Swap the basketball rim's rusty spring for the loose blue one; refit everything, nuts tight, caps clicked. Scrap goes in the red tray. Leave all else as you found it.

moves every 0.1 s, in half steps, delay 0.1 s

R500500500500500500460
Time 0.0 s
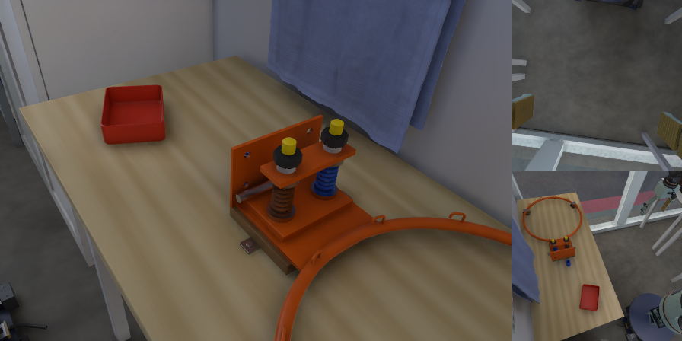C538 R386562256500600500579500561176e340387316

R513496511500502500460
R533490529500504500460
R555486546500506500460
R571482558500508500460
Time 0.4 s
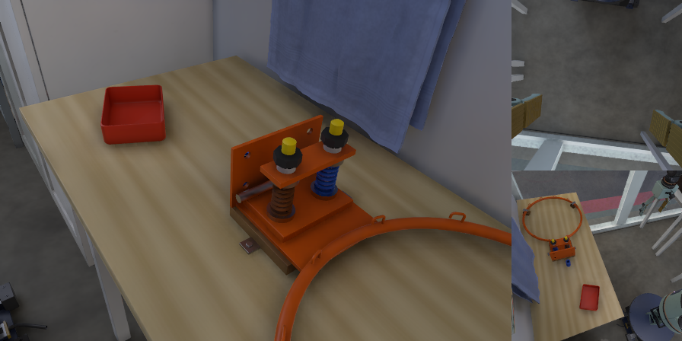C538 R390561260500600500581500559152e341386318

R581482566500508500460
R582482568500506500460
R581482566502506499460
R584482567503506498460
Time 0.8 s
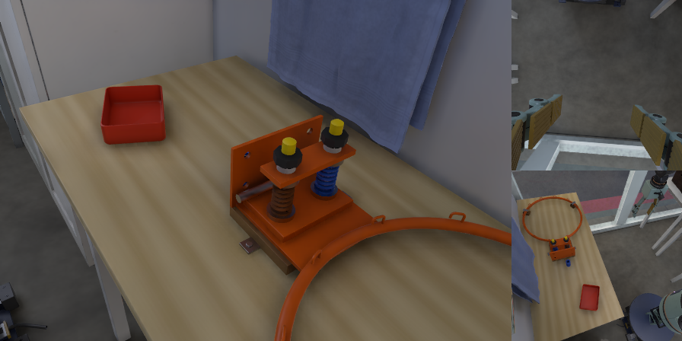C538 R407557274499600499584502554100e349385328

R582484568503506498460
R582486568502508496460
R584486567502508496468
R582486568503506498500
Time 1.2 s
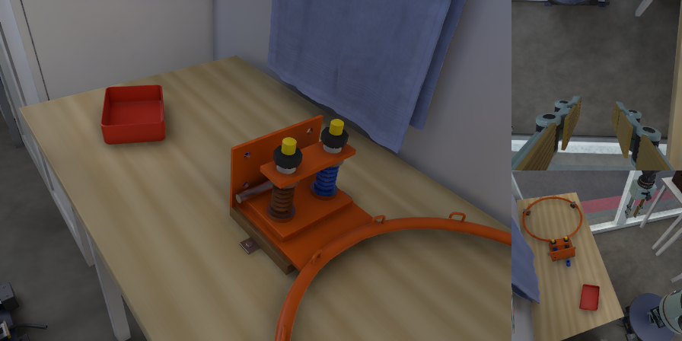C538 R425553289499600499587501549043e357385337

R585490568503506498500
R583490569502506496500
R584490567501506497500
R583490565501508497500
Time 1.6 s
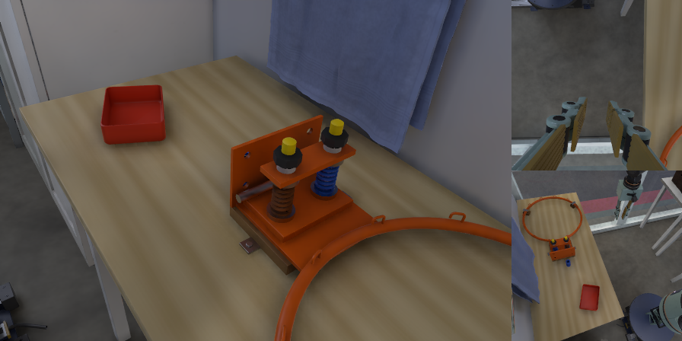C538 R443551304499600499589501545032e366387345

R584492567502508496500
R583492569502506496500
R584494567503506498500
R584496567503506498500
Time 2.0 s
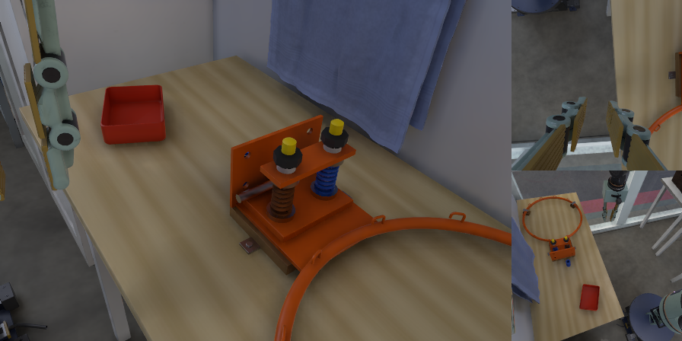C538 R461549318499600499592501540032e375391353

R584498567502506496500
R583496569501508497500
R584498567501508497500
R583500565502506496500
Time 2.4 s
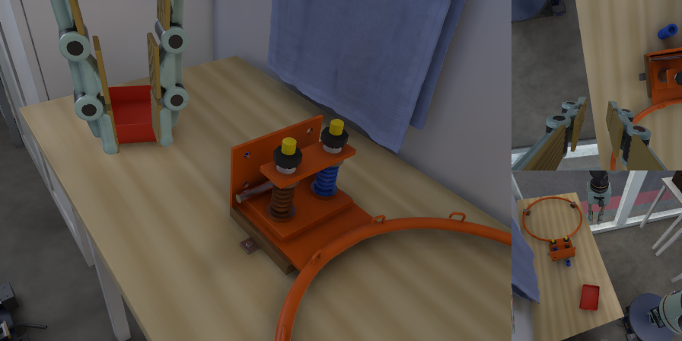C538 R479548333498600499594502535032e385397361

R568500555502506496500
R551500542502506496500
R529500522502504496500
R511500507
